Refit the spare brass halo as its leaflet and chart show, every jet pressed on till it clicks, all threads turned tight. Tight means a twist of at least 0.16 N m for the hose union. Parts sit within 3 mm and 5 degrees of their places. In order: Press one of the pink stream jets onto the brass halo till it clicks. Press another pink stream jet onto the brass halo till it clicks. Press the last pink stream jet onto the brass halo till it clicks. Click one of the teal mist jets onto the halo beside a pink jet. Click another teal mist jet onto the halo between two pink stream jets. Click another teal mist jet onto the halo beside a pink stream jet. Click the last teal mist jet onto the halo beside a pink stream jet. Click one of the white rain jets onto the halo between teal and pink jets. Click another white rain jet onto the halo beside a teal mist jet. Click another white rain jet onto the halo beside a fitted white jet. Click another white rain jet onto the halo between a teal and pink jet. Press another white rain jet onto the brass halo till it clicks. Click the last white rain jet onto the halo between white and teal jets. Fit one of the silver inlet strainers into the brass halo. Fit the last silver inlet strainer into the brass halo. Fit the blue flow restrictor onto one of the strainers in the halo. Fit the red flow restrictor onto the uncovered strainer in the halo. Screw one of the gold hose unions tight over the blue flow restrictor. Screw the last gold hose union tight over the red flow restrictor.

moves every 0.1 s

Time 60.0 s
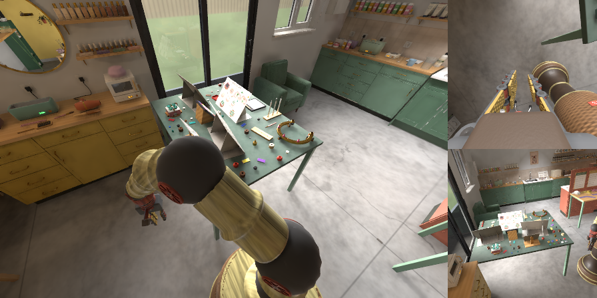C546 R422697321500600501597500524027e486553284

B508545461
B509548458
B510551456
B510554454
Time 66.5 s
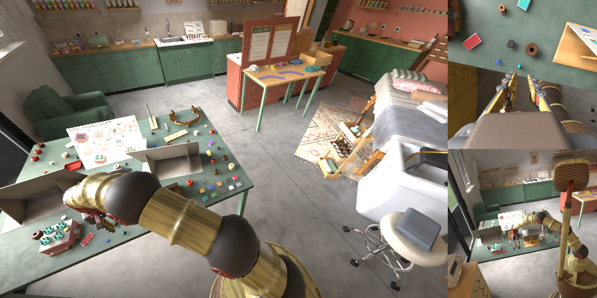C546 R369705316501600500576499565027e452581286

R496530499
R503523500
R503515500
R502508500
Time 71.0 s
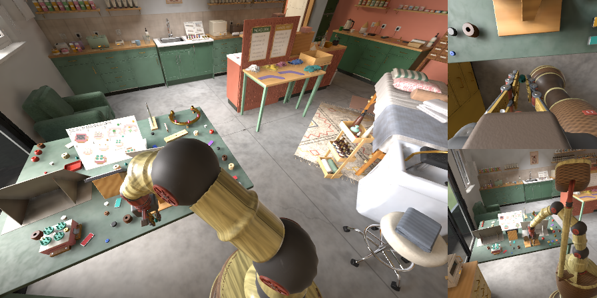C546 R419697320499600500592501538014e484554284

R520498501
R510499501500501499500
hold
hold
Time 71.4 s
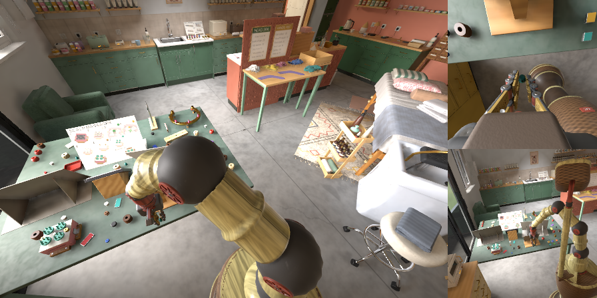C546 R423698320500600500593500537014e487553284

hold
R502497499
B500498502
B499494505
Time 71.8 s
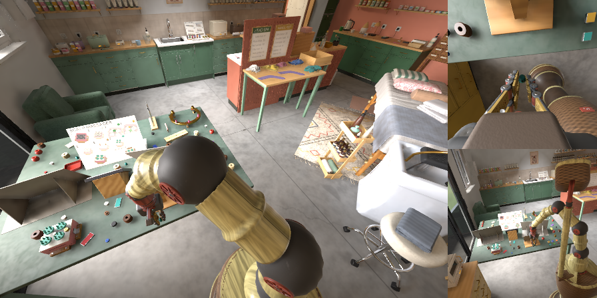C546 R423697320500600500593500537014e488553284

B499489509
B498484513
B498479517
B497475521
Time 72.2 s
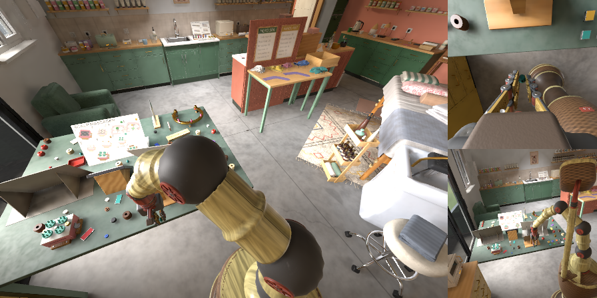C546 R424697320500600500593500537014e488552284

B497470525
B497466528
B496462532
B496458535
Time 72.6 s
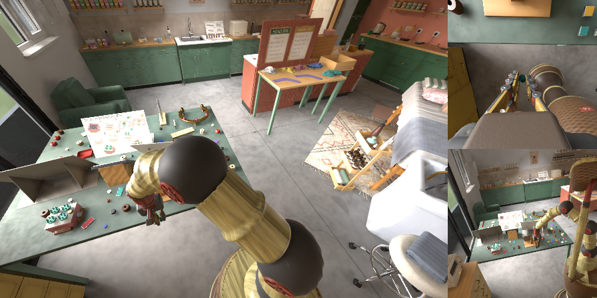C546 R424697320500600500593500537014e488552284

B496453538
B496450541
B495447544
B495443547
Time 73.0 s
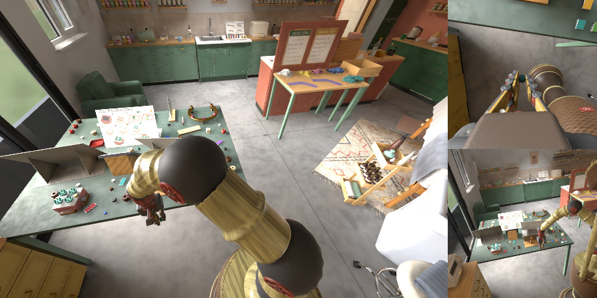C546 R423697320500600500593500537014e485553284

B495439550
B495437552
R501498500500500501500 B495434554
B495432556
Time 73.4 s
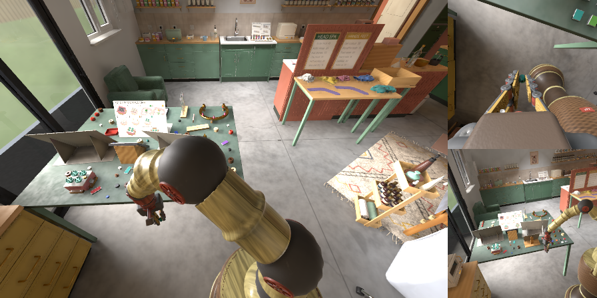C546 R423697320500600500593500537014e488553284

B495429559
B495428560
B495426561
B495425562
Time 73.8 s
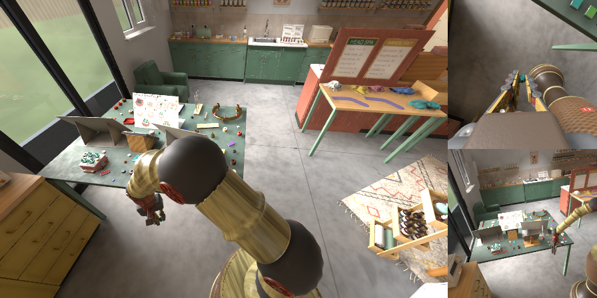C546 R423697320500600500593500537014e484553284

B495423563
B495422564
B495422564
B495422564
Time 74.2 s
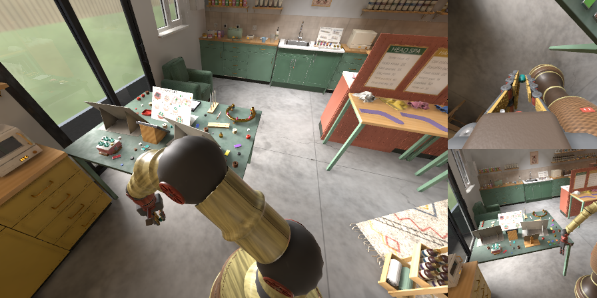C546 R423697320500600500593500537014e487553284

B495422564
B495423564
B495424564
B495424563
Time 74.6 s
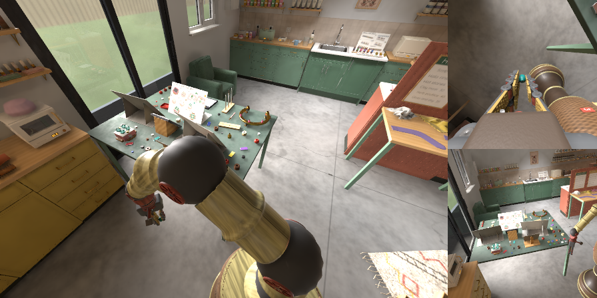C546 R423697320500600500593500537014e484553284

B495425561
B495427560
B495429559
B495431557
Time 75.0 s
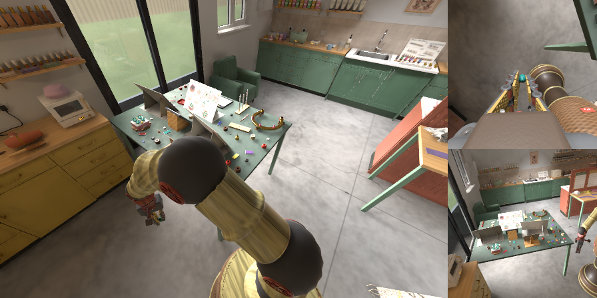C546 R422697320500600500593500537014e484553284

B495433555
B495436553
B495439551
B495442548
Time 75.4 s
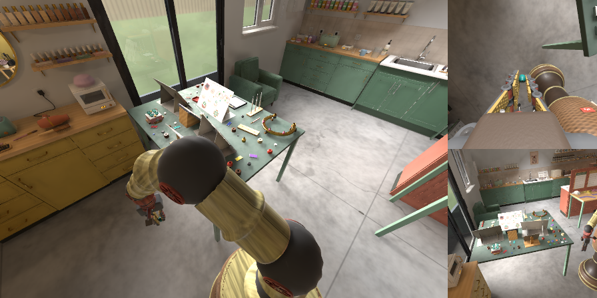C546 R422697320500600500593500537014e487553284

B495445545
B495448542
B496452540
B496456537
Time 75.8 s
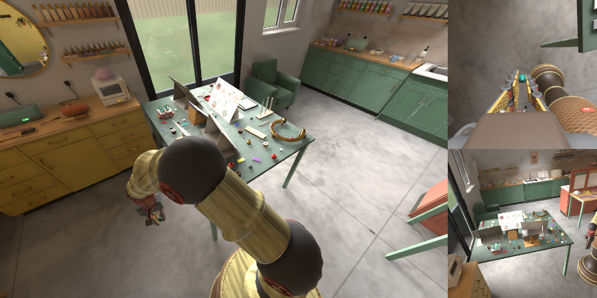C546 R422697320500600500593500537014e486553284

B496460533
B497464529
B497469526
B497473522
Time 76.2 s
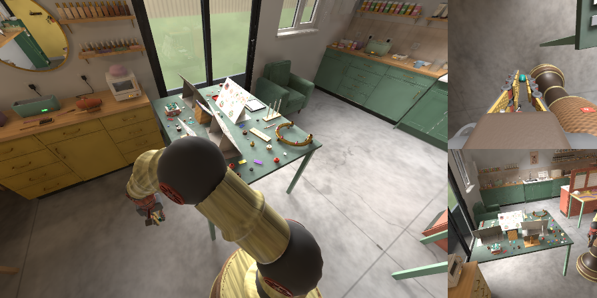C546 R422697320500600500593500537014e486553283

B498478518
R502498499 B498482515
B498487511
B499492507
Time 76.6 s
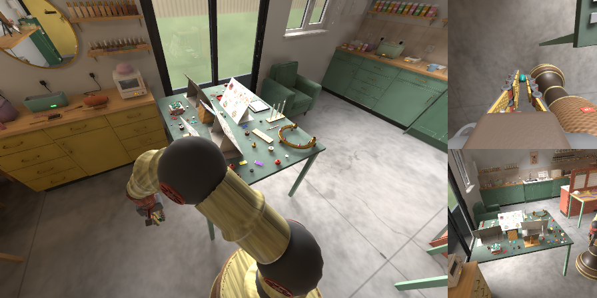C546 R422697320500600500593500537014e486553283

hold
hold
hold
hold
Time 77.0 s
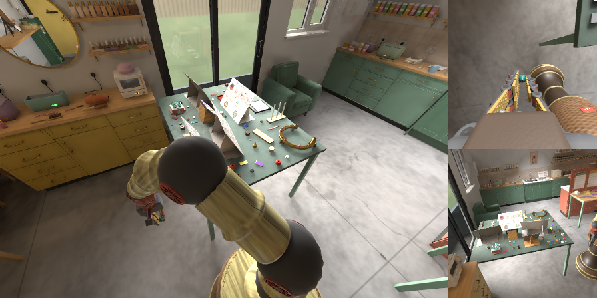C546 R423697320500600500593500537014e488553284

hold
B500499500
B500497501
B499493502
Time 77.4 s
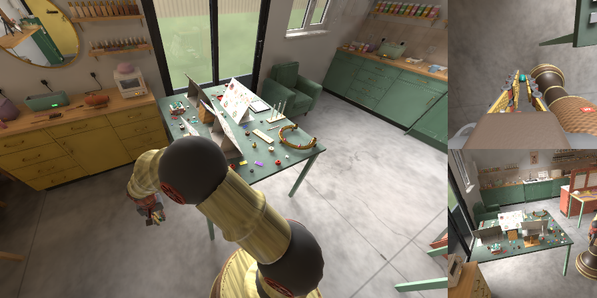C546 R423697320500600500593500537014e488552284

B498488502
B497484503
B497480504
B497476505
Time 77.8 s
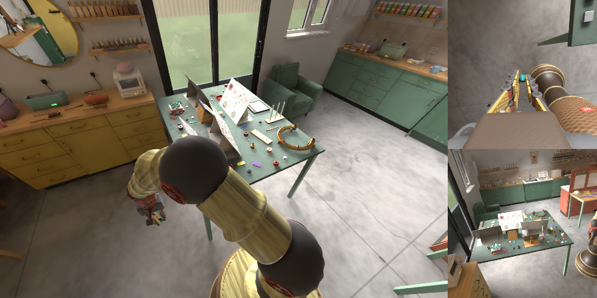C546 R424697320500600500593500537014e487552283

B497472506
B496469507
B495465508
B494461508
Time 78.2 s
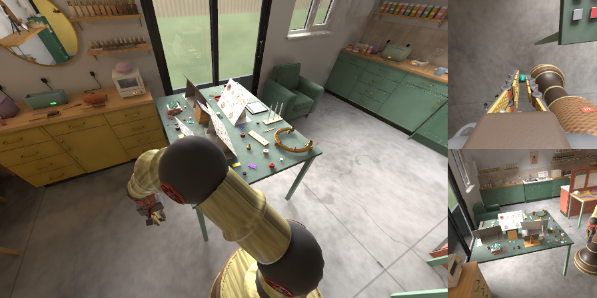C546 R424697320500600500593500537014e488552283

B494457509
B494454510
B494450511
B493447511
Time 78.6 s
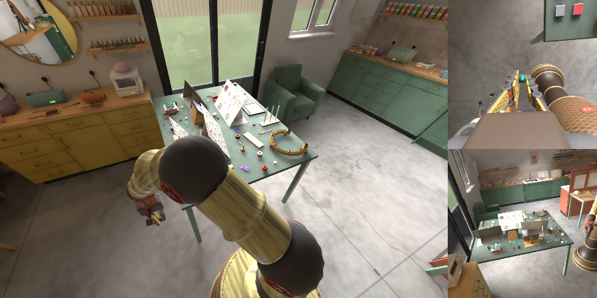C546 R423697320500600500593500537014e486552283

B492444511
B492441512
B492439513
B492436514
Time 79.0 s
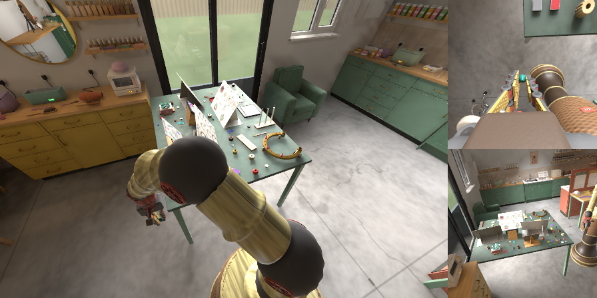C546 R423697320500600500593500537014e485552283

B492434514
B491432514
B491430515
B491428516
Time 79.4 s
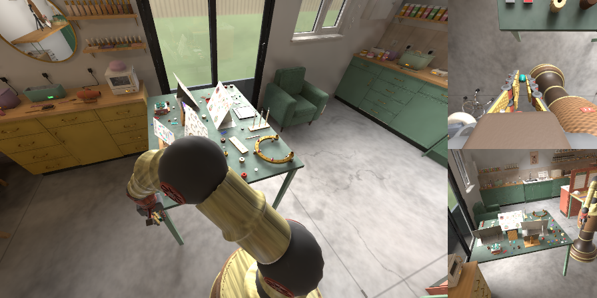C546 R423697320500600500593500537014e488552284

B491426516
B490425515
B490424516
B490423516
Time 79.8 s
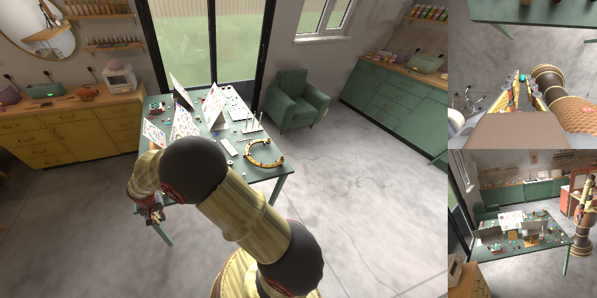C546 R423697320500600500593500537014e484552283

B490422517
B490422517
B490422516
B490422516
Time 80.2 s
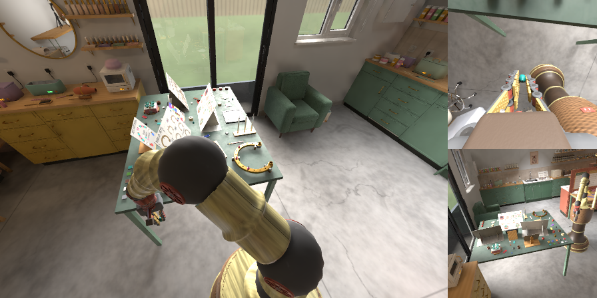C546 R423697320500600500593500537014e484553283

B490422516
B490423517
B490424516
B490425516
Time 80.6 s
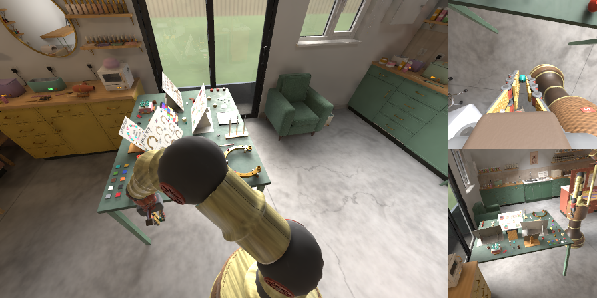C546 R423697320500600500593500537014e484553283

B491425516
B491427516
B491429515
B491430514
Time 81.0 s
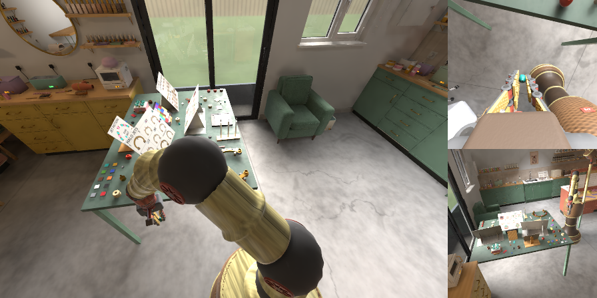C546 R423697320500600500593500537014e484553283

B491432514
B491434514
B492437514
B492440513
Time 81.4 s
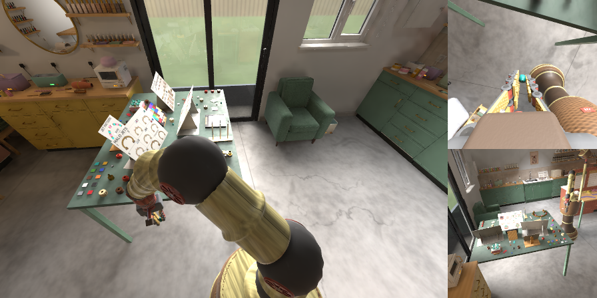C546 R423697320500600500593500537014e484553283

B492443512
B493445512
B493448511
B493451510
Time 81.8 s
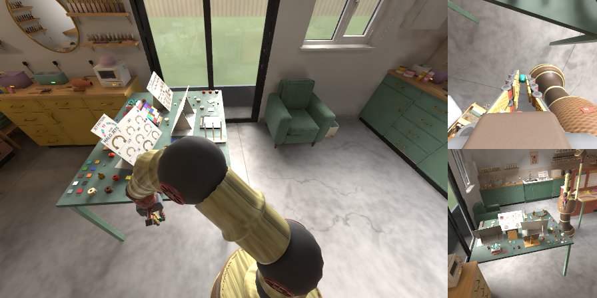C546 R423697320500600500593500537014e485553283

B494455509
B495458509
B495462508
B495466508
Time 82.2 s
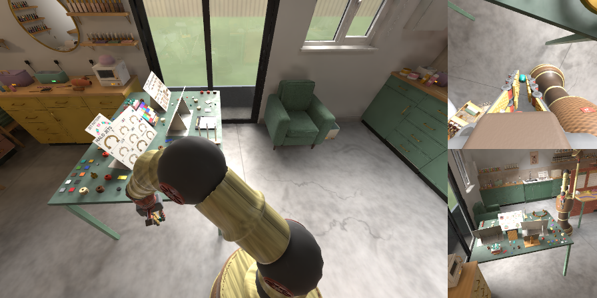C546 R422697320500600500593500537014e487553283

B496470507
B497473506
B497477504
B497481504
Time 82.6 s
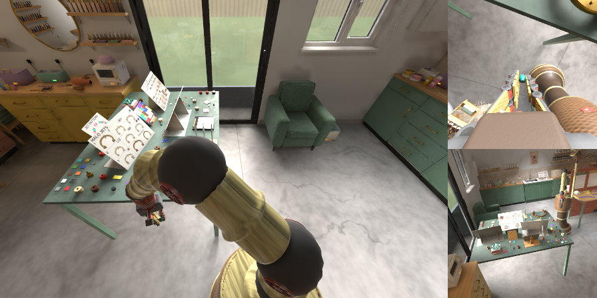C546 R422697320500600500593500537014e487553283

B498486503
B499490502
B499494501
hold
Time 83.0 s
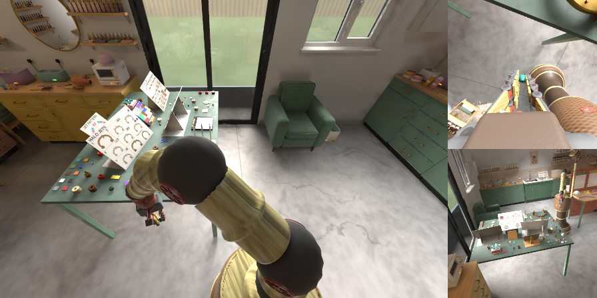C546 R422697320500600500593500537014e487553283

B501497502
B503493505
B506489508
B508485511
